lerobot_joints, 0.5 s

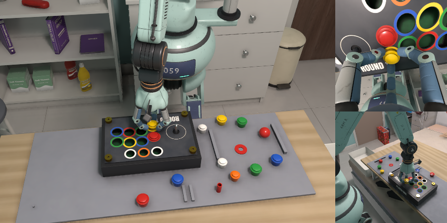R joints 13 27 124 4 21 111, 370 -91 857, 0 0 -100, -62 -78 0, 28, tips 0 -21 146, 19 11 146, -20 12 146. Torso joints 283. Base. Camera 1059 -87 1583, -71 4 -70, 5 100 1
{"j1.pos": 13.0, "j2.pos": 27.2, "j3.pos": 124.3, "j4.pos": 4.4, "j5.pos": 21.3, "j6.pos": 111.5, "grip.pos": 20, "thumb_x.pos": 0.0, "thumb_y.pos": -20.9, "thumb_z.pos": 146.3, "index_x.pos": 19.3, "index_y.pos": 10.7, "index_z.pos": 146.5, "middle_x.pos": -20.3, "middle_y.pos": 11.7, "middle_z.pos": 146.4, "t1.pos": 282.9, "forward.pos": 0.0, "left.pos": 0.0, "turn_left.pos": 0.0}

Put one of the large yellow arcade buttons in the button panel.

{"j1.pos": 13.0, "j2.pos": 27.2, "j3.pos": 124.3, "j4.pos": 4.4, "j5.pos": 21.3, "j6.pos": 111.5, "grip.pos": 31, "thumb_x.pos": 0.0, "thumb_y.pos": -30.1, "thumb_z.pos": 146.7, "index_x.pos": 26.3, "index_y.pos": 15.1, "index_z.pos": 146.9, "middle_x.pos": -27.3, "middle_y.pos": 15.6, "middle_z.pos": 146.8, "t1.pos": 282.9, "forward.pos": 0.0, "left.pos": 0.0, "turn_left.pos": 0.0}
